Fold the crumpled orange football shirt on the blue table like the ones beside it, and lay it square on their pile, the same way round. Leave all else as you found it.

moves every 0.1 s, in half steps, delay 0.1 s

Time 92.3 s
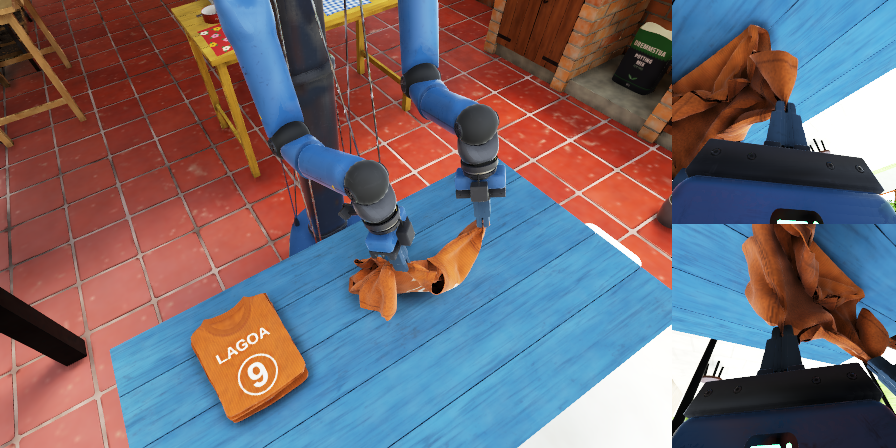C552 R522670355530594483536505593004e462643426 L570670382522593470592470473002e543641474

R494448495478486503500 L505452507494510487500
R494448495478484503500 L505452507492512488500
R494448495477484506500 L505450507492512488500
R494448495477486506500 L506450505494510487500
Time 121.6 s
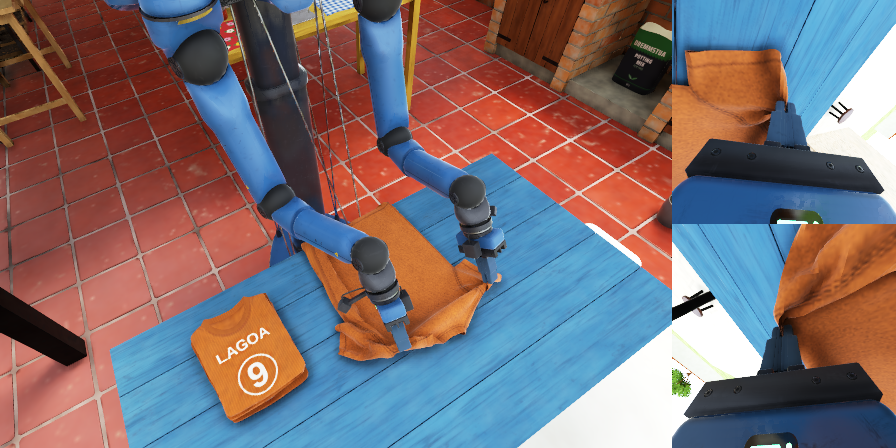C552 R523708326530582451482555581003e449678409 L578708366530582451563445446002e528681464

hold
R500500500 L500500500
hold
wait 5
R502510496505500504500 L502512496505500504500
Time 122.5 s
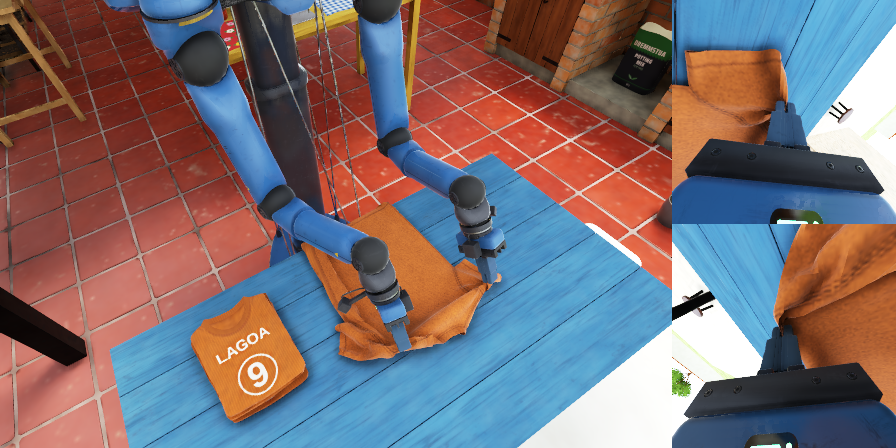C552 R523708326530582451482555581003e449678409 L578708366530582451563445445002e528681464

R506522491512500507500 L504522492512500507500
R507526488516500509500 L508524490516500509500
R505526489516500509500 L509524492516500509500
R506522491514500510500 L507522493514500510500
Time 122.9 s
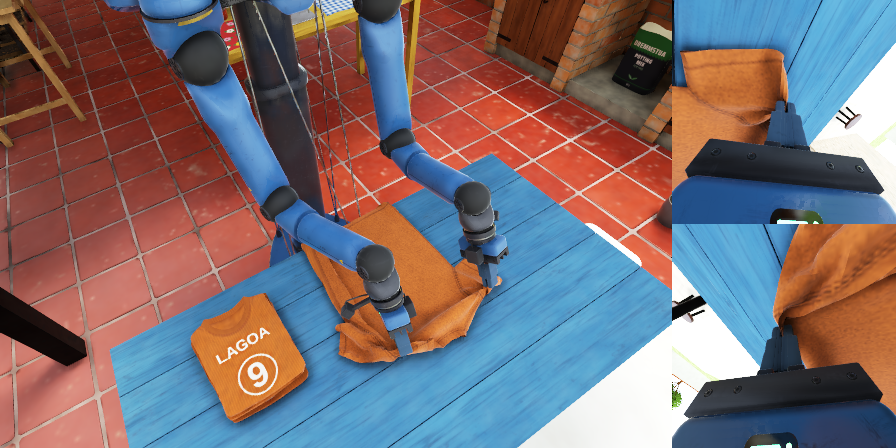C552 R524712324526586457479548585003e453676405 L579712364526587457565452442002e530679460

R505520494513500508500 L504520495513500508500
R504518495513500508500 L504518495513500508500
R503516493516500509500 L502518496516500509500
R503516493516500509500 L504516495516500509500
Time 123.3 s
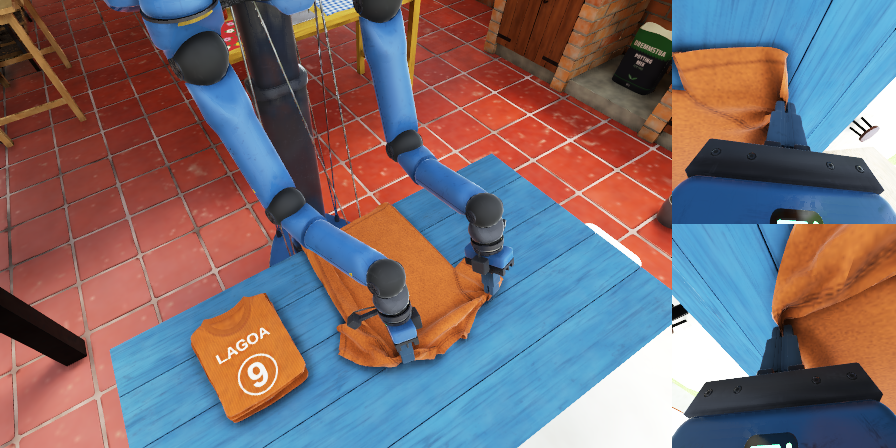C552 R525717323520592466477538589003e458672399 L581717363520592467568462437002e534676453

R502514496513500508500 L502514496513500508500
R501512497513500508500 L502512499513500508500
R501510497513500508500 L502510499513500508500
R502508499516500509500 L502508499513500508500
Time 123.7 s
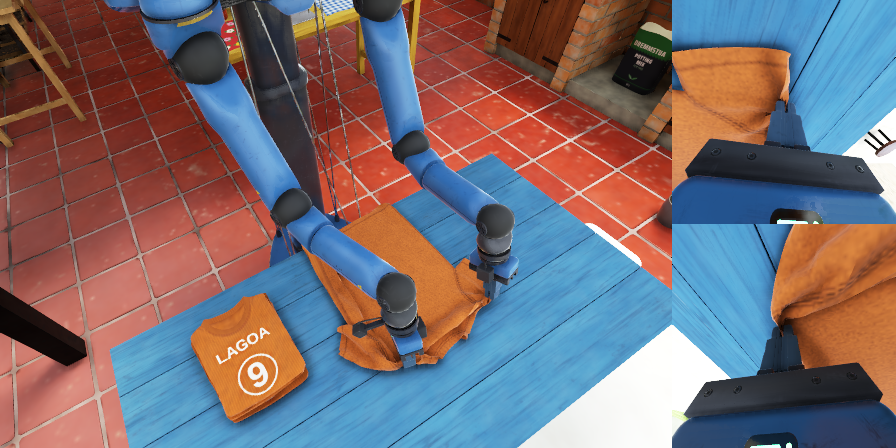C552 R526721321514596477475526593003e462667393 L581721362514596477570474434002e537672447

R500506500516500509500 L500506500516500509500
R498504501513500508500 L498506501516500509500
R499504503513500508510 L499504503513500508510
R499500503508500504506 L499500503508500504507
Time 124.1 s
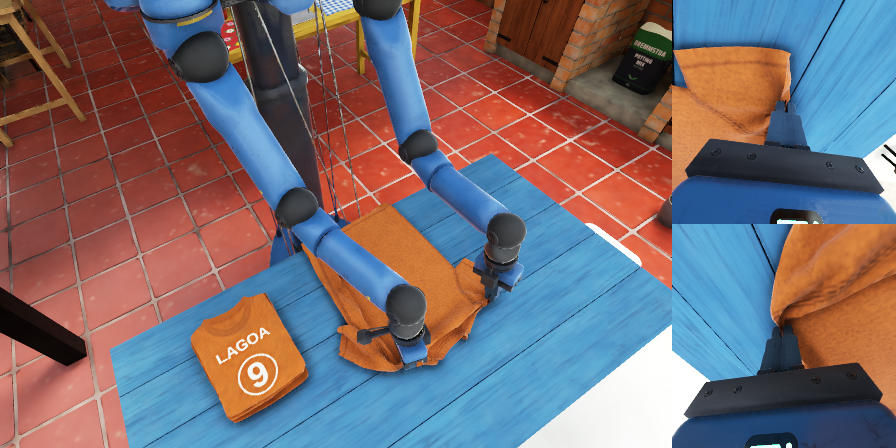C552 R526722321507599487473514595003e467661387 L581722362508599488571486431002e541667440

hold
R498500501
hold
hold
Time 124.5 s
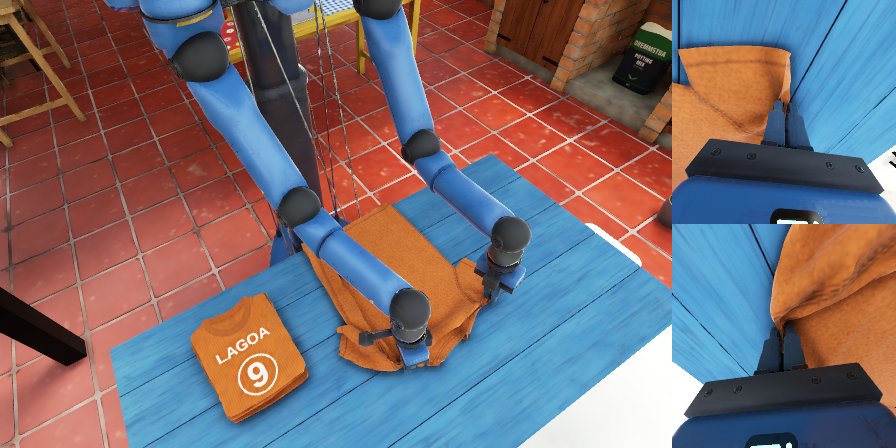C552 R526722322506599491473510596009e468659386 L581722362506599491572490431009e542666439

R500500500500500500510 L500500500500500500510
hold
hold
hold
hold
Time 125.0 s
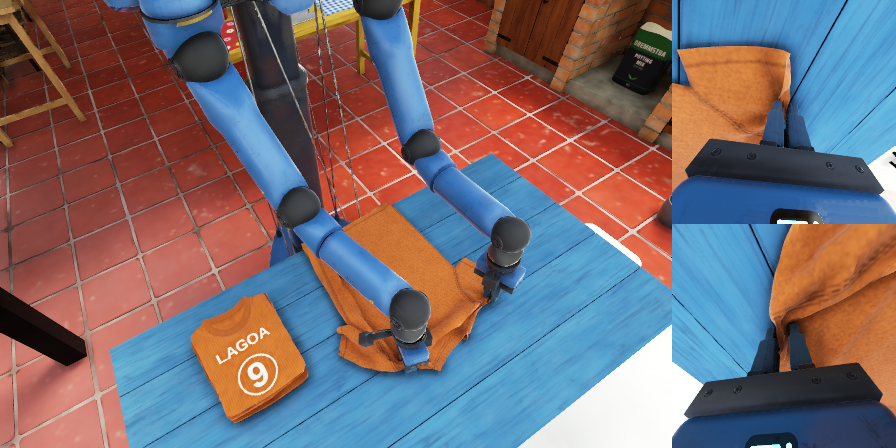C552 R526722322506599491473510596019e468659386 L581722362506599491572490431014e542666439

hold
R500500500500500500510 L500500500500500500509
hold
hold
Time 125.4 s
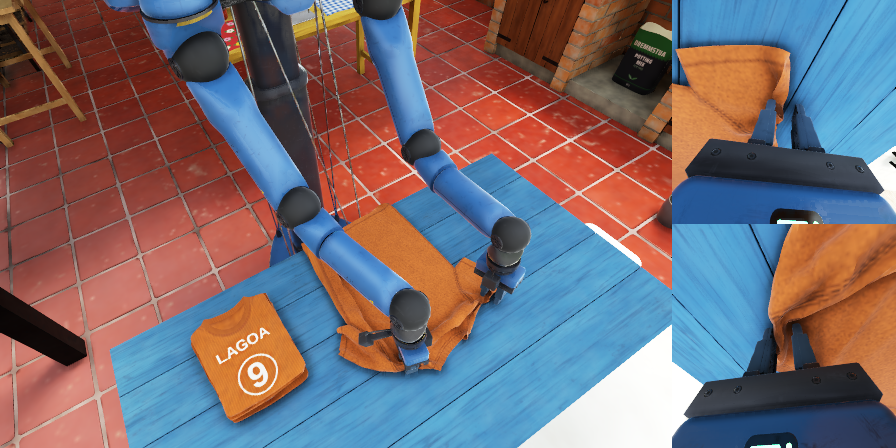C552 R526723322506599491473510596029e468658386 L581722362506599491572490431028e542666438

hold
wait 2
R502488496 L502488499
R503478493 L504478495
R504474492500498500500 L505474494
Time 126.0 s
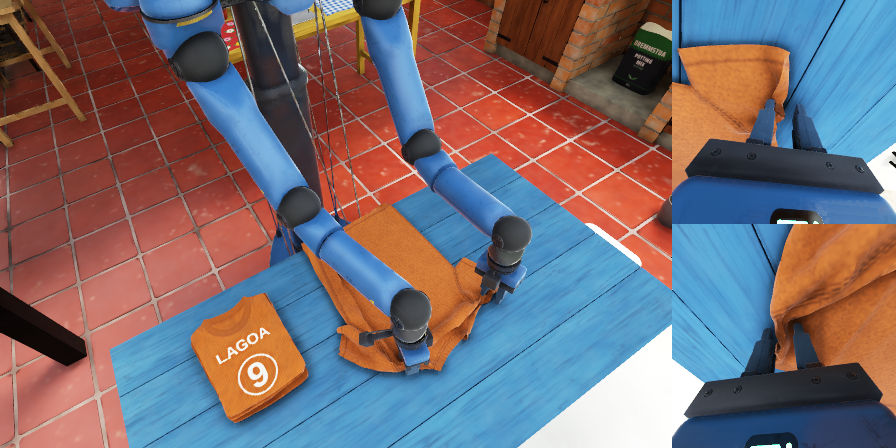C552 R526721321506599491473510596029e468658385 L582721362506599491572490431028e542666438

R503476493 L505476494
R501474494 L504476495
R499476496 L503476498
R499476496 L504478499
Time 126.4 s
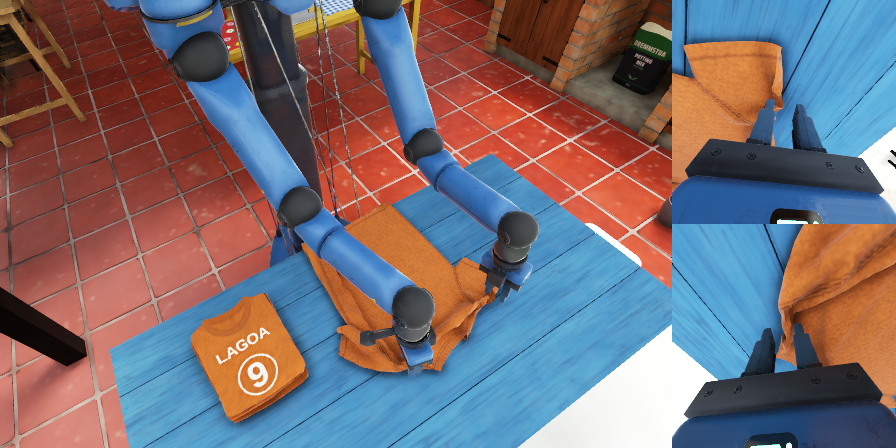C552 R527715320506599491472510595029e469657384 L582716360506599491572490431028e543664437

R499478498500502500500 L503478501498498501500
R496480498502512499500 L502480503497488502500
R493480497501522497503 L505480504497478502503
R491478497499526496500 L505480507497472502500
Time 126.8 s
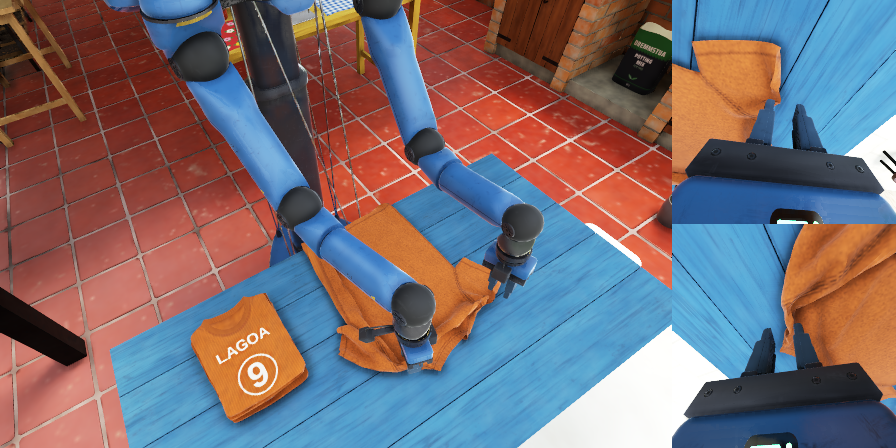C552 R526711319506599491478510597029e469656383 L583711361505599490576489436028e544664437

R487480499499528496500 L505480507497472502504
R483480497499528496500 L507480510495474503500
R481480496501526494500 L508480512494472502500
R476482497501526494500 L507482514496472501500
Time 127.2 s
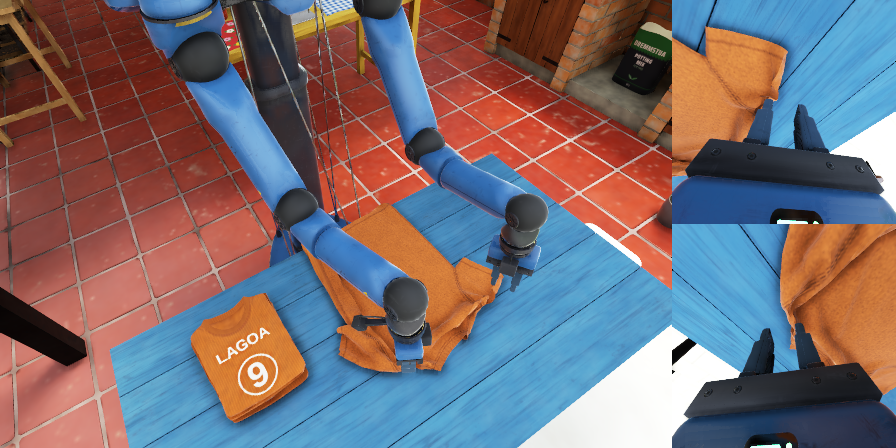C552 R523706318507599489500511599032e467658384 L585706362506599488588489454032e544664438

R472482495499528496503 L511480517497474502503
R469482494499528496500 L511480519495474503500
R468482495499528496500 L512482521495472503500
R465482495499526496500 L513484523497472502500
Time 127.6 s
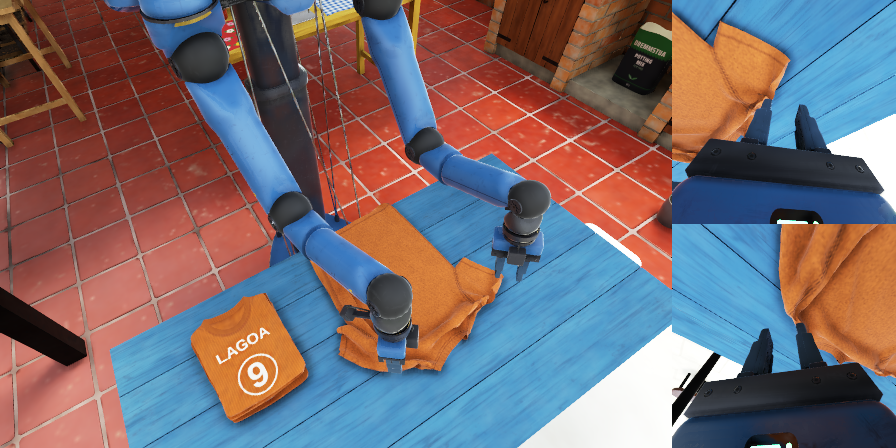C552 R517702317509599487521511597035e463661385 L587702366507599485596489473035e544666441

R461482495501526494503 L514482524497474502503
R458482495501528494500 L514484527496474501500
R455484494499528496500 L513484530494472502500
R453486496499526496500 L514484531495472503500
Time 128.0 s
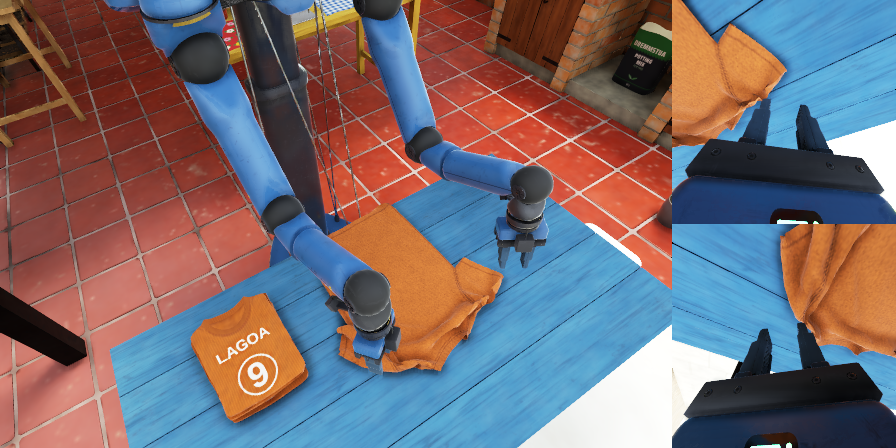C552 R508698316510598485541509591038e458665386 L590699372509598484599490494038e545668444

R451484495499526496500 L515484533497474502500
R449484496499528496500 L515486533497474502500
R449486496499526496503 L514486531497474502503
R467492498501514497500 L509492520498484501500
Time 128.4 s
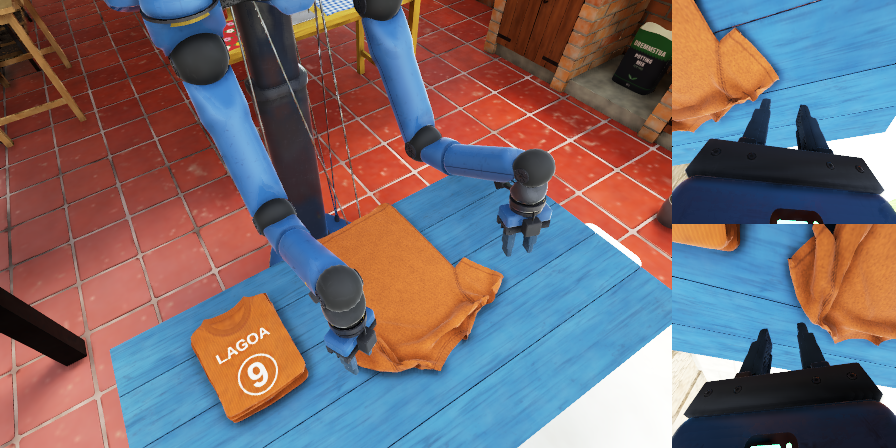C552 R497695315511598482560508580038e453668388 L594695379510598482598492516038e545671448

hold
hold
R502502499500500500500 L500500500
hold
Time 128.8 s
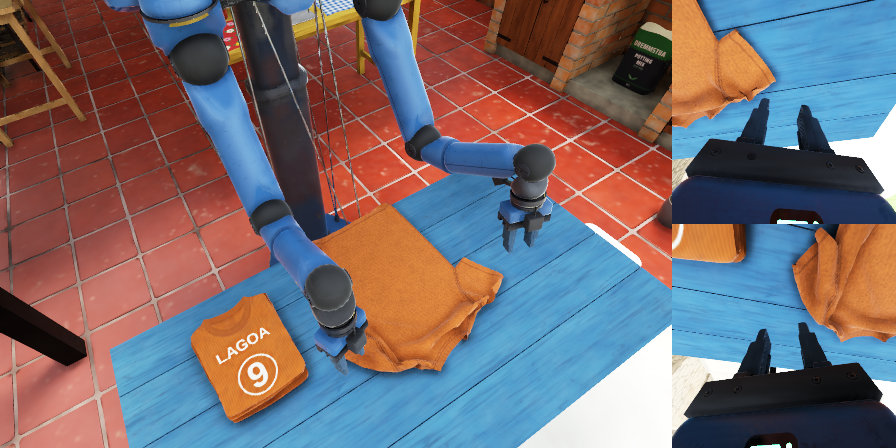C552 R494695314511598482563507578041e451669388 L594695381511598482598493520041e545671450

hold
hold
R501498540500504500504 L485500481500502500496
R504500580503506501509 L471502461501504502492
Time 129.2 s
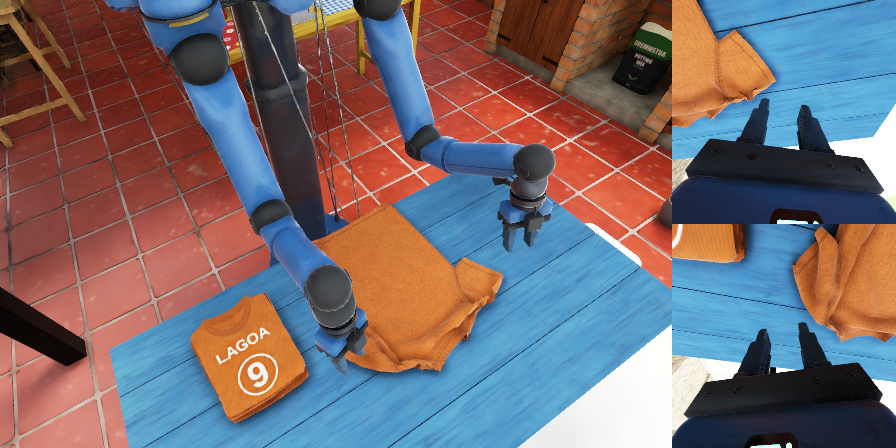C552 R494695318511598482564507577045e450671390 L593695379511598482598493519041e545671449

R504502594503506501500 L468502457
R502502591502508499505 L469502458502504499489
R501504577502508499500 L468504461502504499500
R502504542 L471506464503504501500
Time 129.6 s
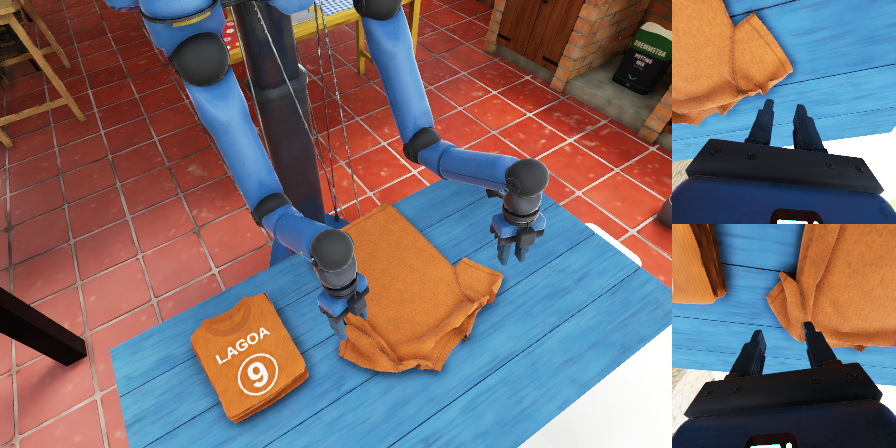C552 R495695335510598483567506574055e448676400 L587696371510598483598493517030e544669444

L484502477
L496500491
hold
hold
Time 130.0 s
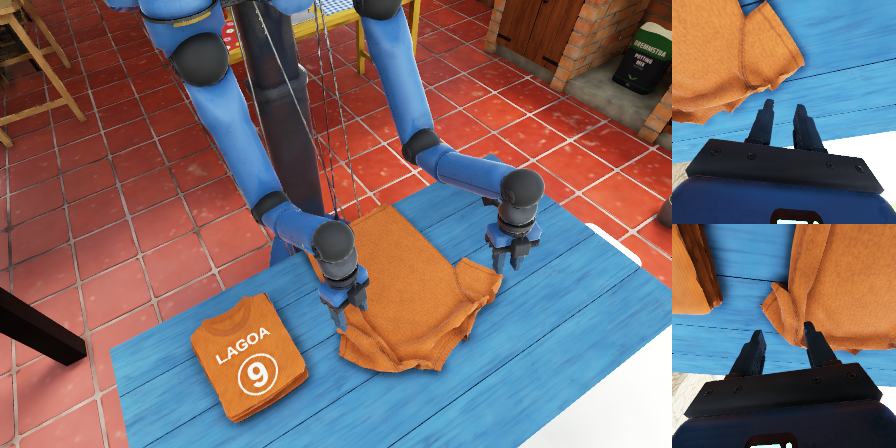C552 R495696338510598483568506573055e447677404 L584696366510598484599493515030e543667441

hold
hold
R501504530498504497505 L486504483500500500497
R505510560497506495510 L472510466500502500494
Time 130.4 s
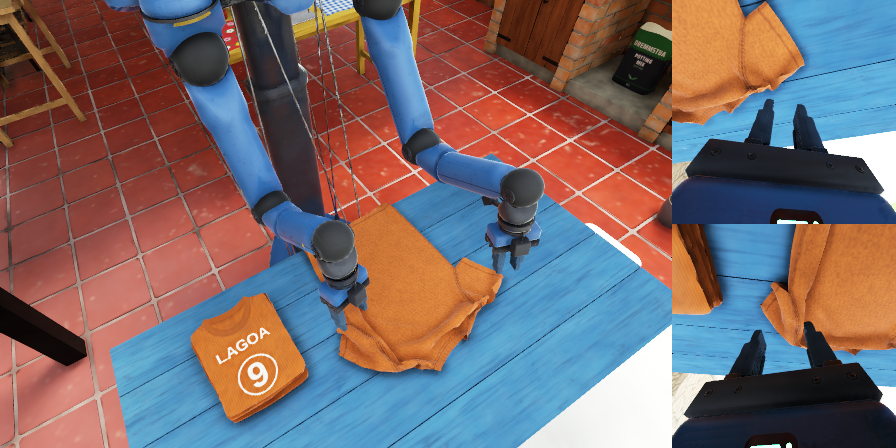C552 R495695339510598483568506573055e447677403 L584696366510598484599493515030e543667441

R504514570495508493500 L466512460
R505514567495508493515 L467510462500502500491
R504514565495508493500 L468510464501502502500
R505514564495508493505 L471512464501502502497
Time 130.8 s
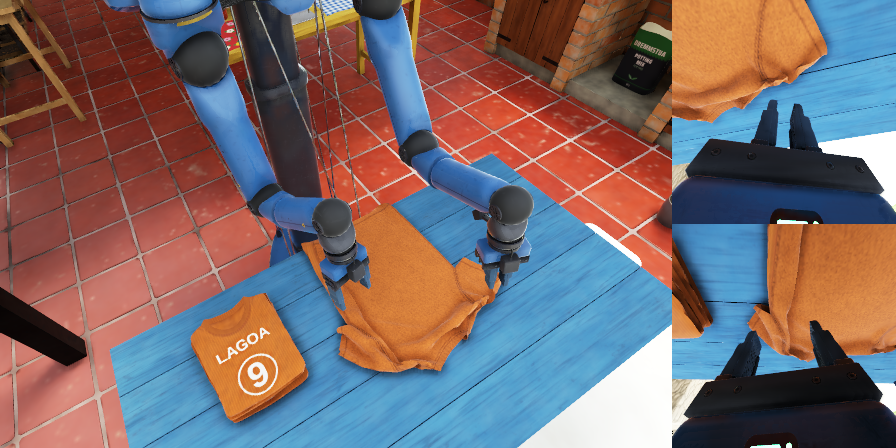C552 R496699354514597479573505568070e441682415 L577699358509598485599493514021e540665437

R504514563495508493500 L474514465500502500500
R503514561495508493505 L474514469500504500497
R502514559495508493500 L475512471
R502514559495506493503 L476514473502502499497
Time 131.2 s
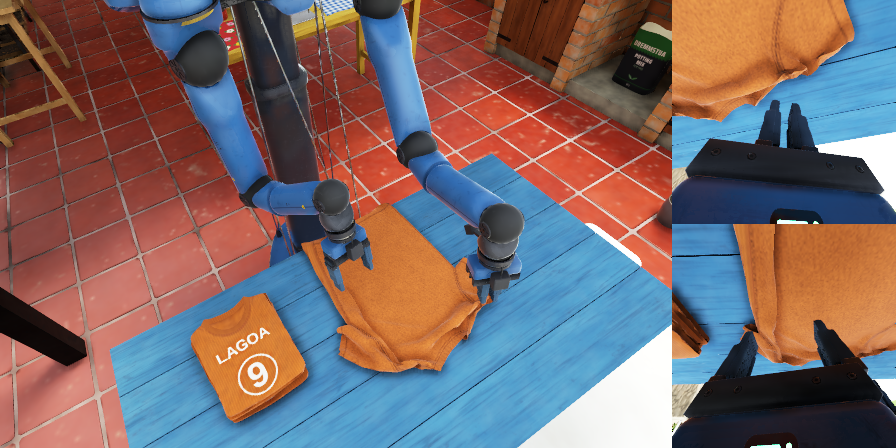C552 R497702368517595474577504563080e433685426 L571702350509599485599493512015e538662432

R499514559501506497500 L478516474502502499500
R498516562507506503500 L480514475501502502500
R497516563508504504500 L483514478501502502500
R498516564509504503504 L485514481500502500496
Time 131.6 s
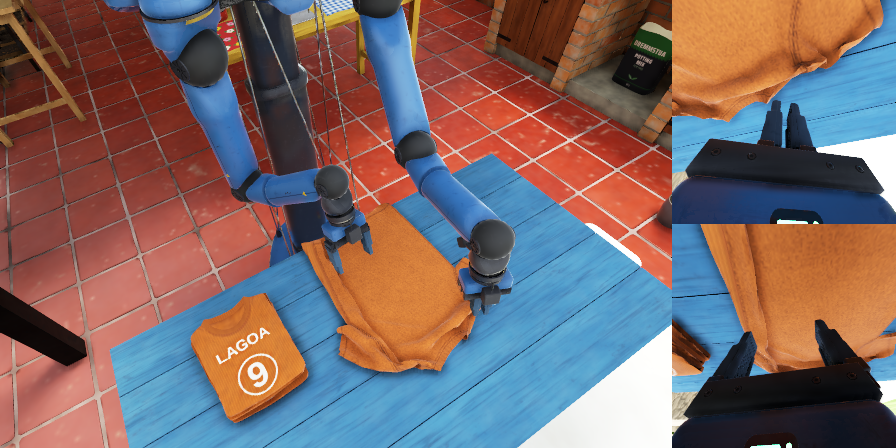C552 R497706383516595474580502559083e425685433 L565706344508599487599493510012e536658427

R496516566509504503500 L486516483500504500500
R495516564509504503503 L488516486
R495516559509506503500 L489514488500502500500
R497516556508506504500 L492516491502502499495
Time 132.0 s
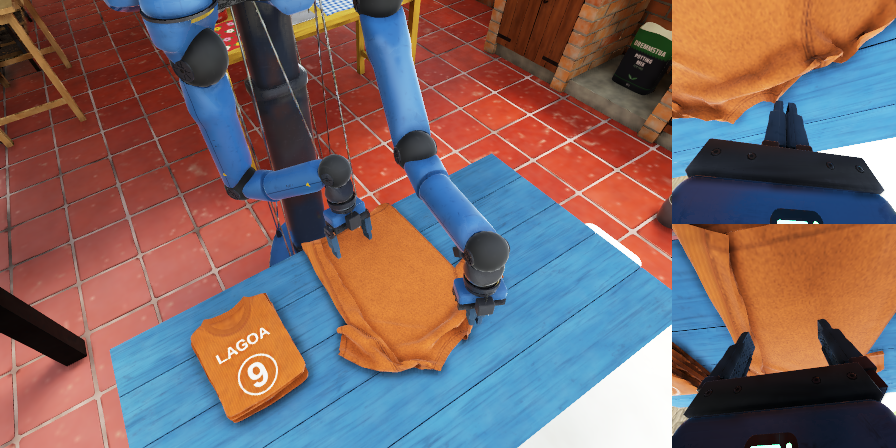C552 R496709395513597480582501557090e421685434 L563710341508599487599493508005e536656425

R498516550508504504500 L495518493
R498516543511504505505 L498518497501502502500
R498518536511504505500 L499516498
R499520527509504503500 L500516500
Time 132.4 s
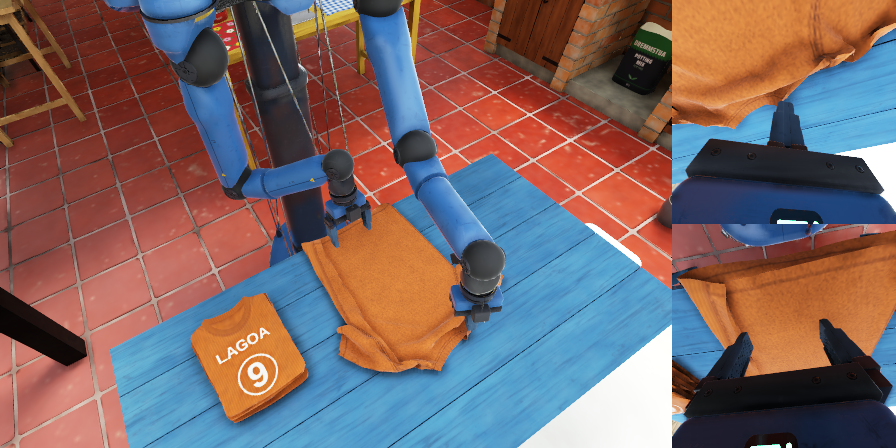C552 R495712406509599486584500554094e419685434 L562714340507599488600494507000e535655423

R498520518509504503500 L500518500
R499520513509502506500 L500520500
R500522510510500508500 L500520500
R498522508512500507500 L500520500
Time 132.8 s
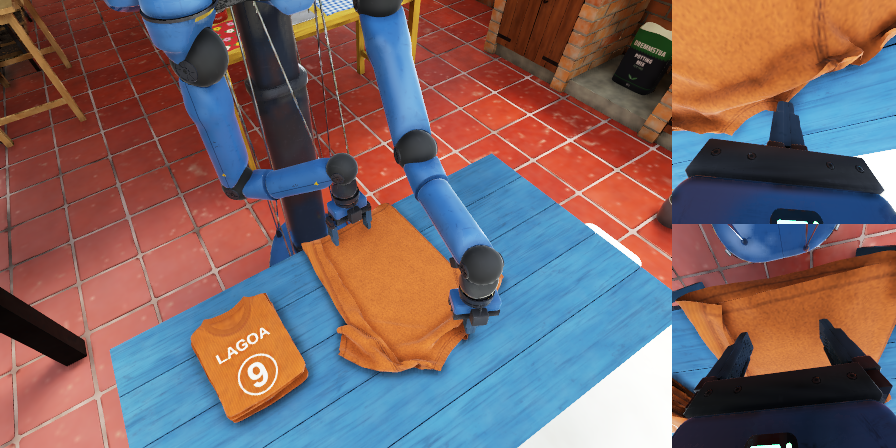C552 R495717410505600492586500552094e419685434 L562718340507599488600494507000e535654423

R500524507512500507500 L500520500
R499522506509500506500 L500518500
R499514503505500504500 L500512500
hold
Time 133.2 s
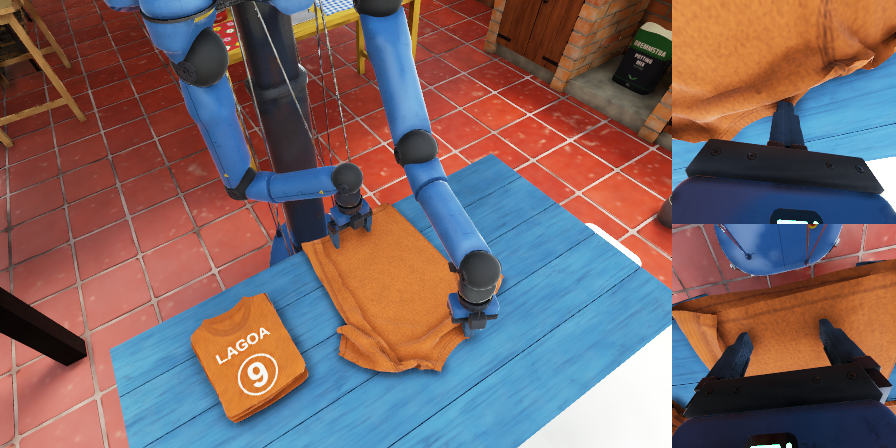C552 R495722411500600500586500552094e421685434 L562722339507599488600494507000e536654423

hold
L499498503
hold
hold
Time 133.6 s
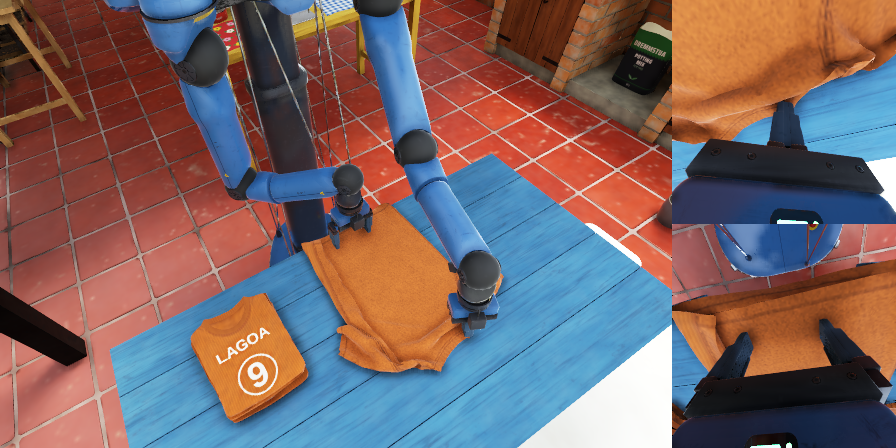C552 R495722411500600500586500552094e422685434 L562722340507599488600494507000e536654423

L500500500
L500502500
hold
R500502500 L500502500
hold
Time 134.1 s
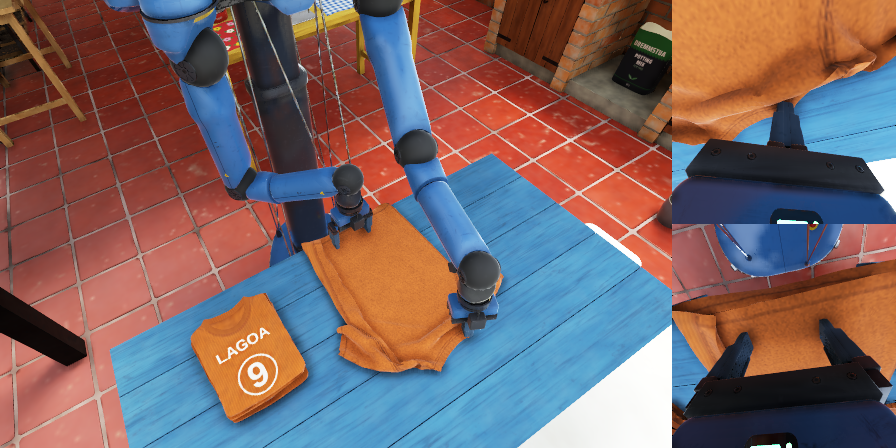C552 R495723411500600500586500552094e422685434 L562723340507599488600494507000e536654423

hold
hold
R498500501 L500502500
R498502501
hold
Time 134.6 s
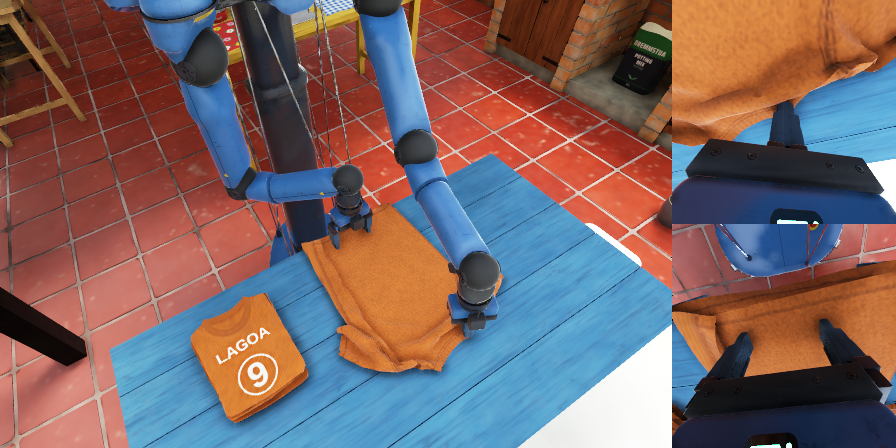C552 R495723411500600500586500552094e421685434 L562723340507599488600494507000e536654423

L500500500
hold
R501502502 L500502500
R499502503
R498502504
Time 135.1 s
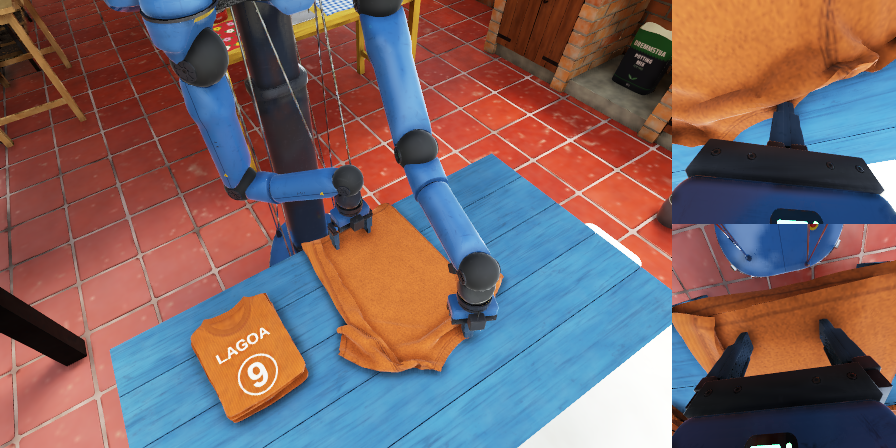C552 R495724412500600500586500552094e421685434 L562724340507599488600494507000e536654423

R496502505 L500500500
R496500505 L500502500
R496500505
R496502508 L500502500
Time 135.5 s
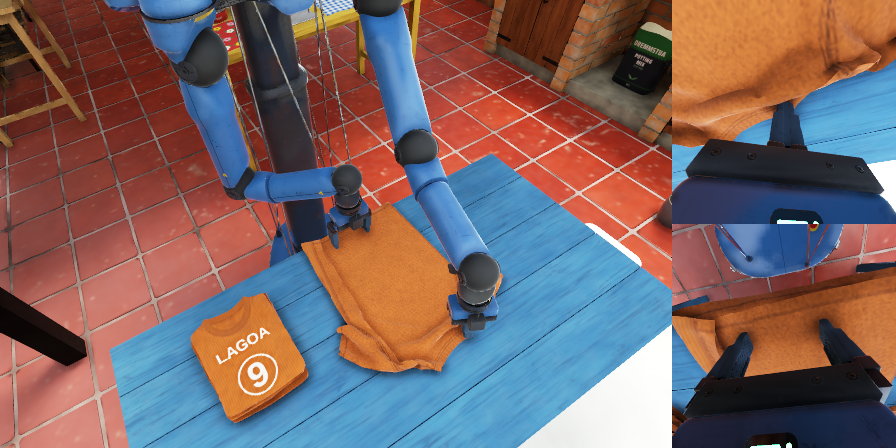C552 R494724412500600500586500552094e420685434 L562724340507599488600494507000e536653422

R494502509
R494500509
R494502509
R494502509
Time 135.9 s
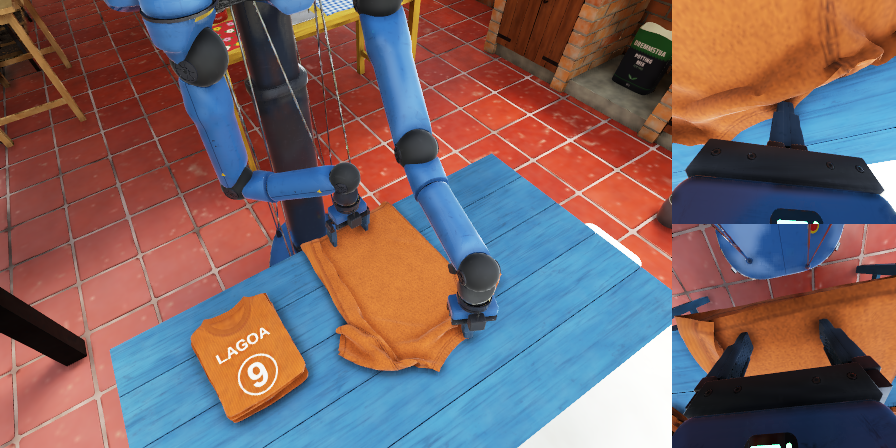C552 R493724414500600500586500552094e419685434 L562724340507599488600494507000e536653422

R494502509
R495502511
R496502508
hold
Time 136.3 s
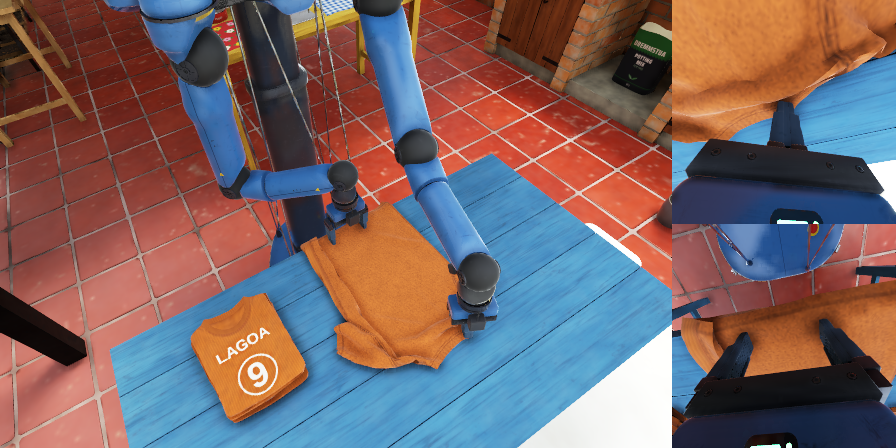C552 R492724416500600500586500552094e417685435 L562724340507599488600494507000e536653422

hold
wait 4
R497488499499500498500 L500484500
R497476499496498498500 L500468500
R499470498496498498500 L497460499499500498500
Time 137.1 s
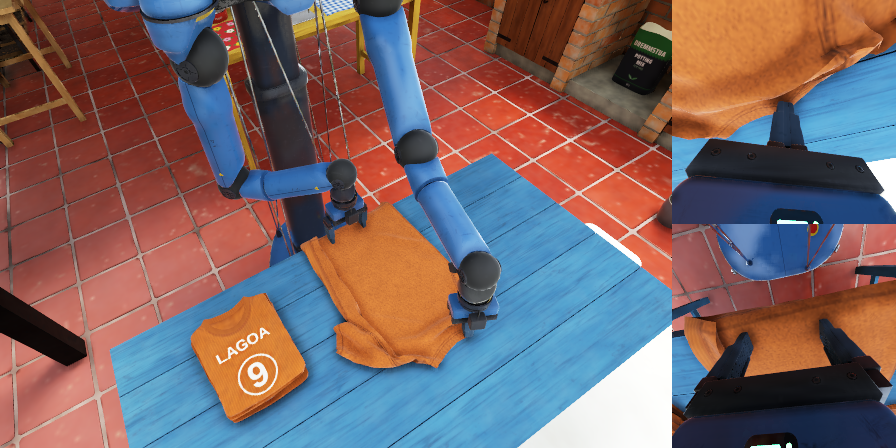C552 R492722416501600499586500552094e416685435 L562721339507599488600494507000e536654423

R499472498495500496500 L496462501
R496478498495500496500 L494468502
R496484498496500498494 L493474500502502499510
R495490496 L490480500500502500507
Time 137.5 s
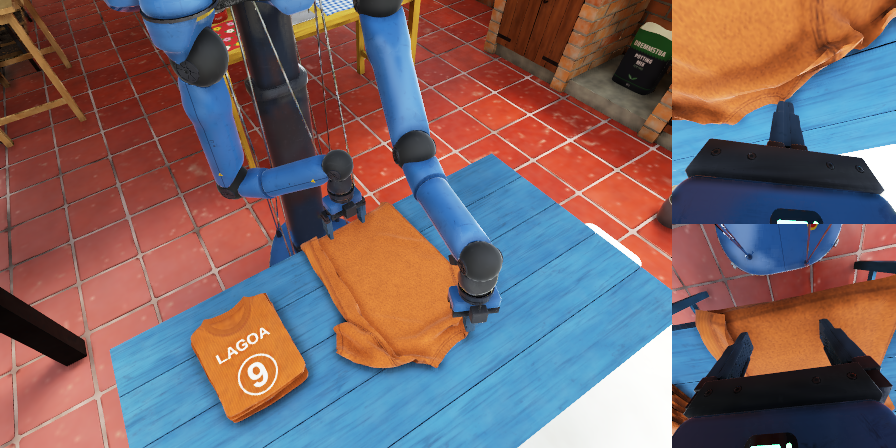C552 R491717416503600496585499552094e416685435 L561714340508599488600493506000e535655424

R495496496497500499488 L487482499498502501509
R492498496 L483486500497504502500
R488498493499500498483 L476488500497504502500
R485498493 L468488500497504502507
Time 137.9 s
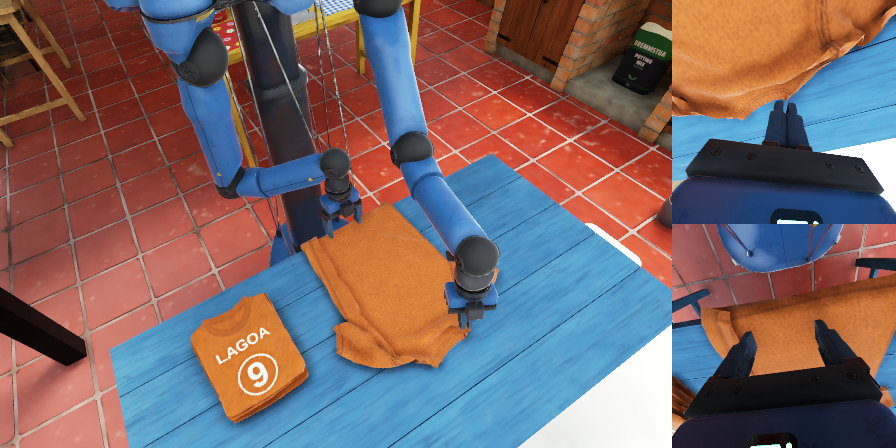C552 R490716415504600494585500552077e415685435 L558710339507599486600494504008e534656425

R484498491500500500494 L462488497497504502508
R483498490 L457490498497504502500
R480498489499500498494 L453490498497504502504
R477498487 L447490497497502502500
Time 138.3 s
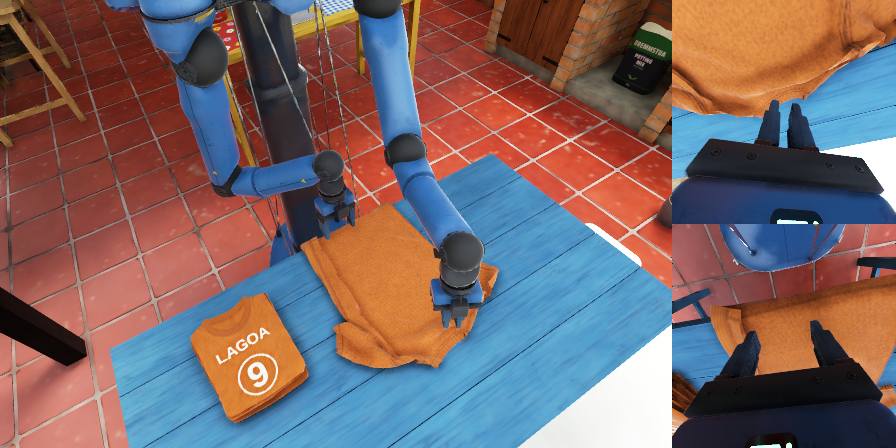C552 R486715413505600494585499552066e412684436 L549708339505598483600495501020e530659426

R475498485498500501494 L440490497498502504504
R474498484 L434492499498504504500
R473500485500500500494 L431492499497504502504
R472500483499500498500 L426494498497504502500
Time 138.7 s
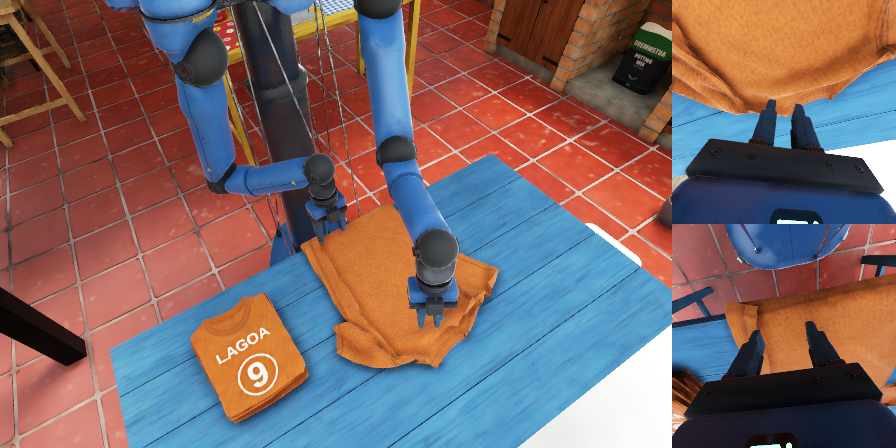C552 R480715409505600493585500553054e408684439 L535706339502598481600498499028e525661428

R469498480497500499495 L423494497497504502504
R466498479 L417494496497504502500
R466500479500500500494 L413496497497502502504
R465500478 L408496497497502502500
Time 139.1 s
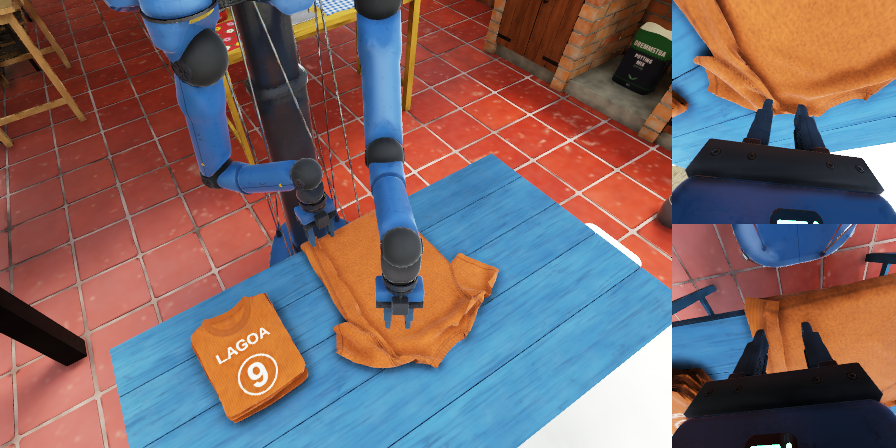C552 R473715404505600493585499553042e403682445 L515705338500598478600499496036e516663429

R463500477497500499494 L406496497497504502504
R461500475 L401496497497504502500
R463498477 L406498497497504502500
R477498487 L440500497
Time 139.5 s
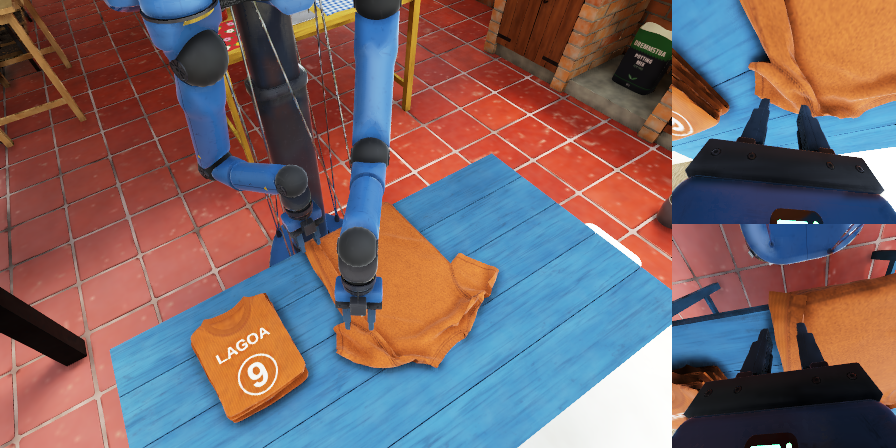C552 R465715400506600492585499553036e401681450 L496704337498597476600500494040e509662429

hold
hold
L503500501
hold
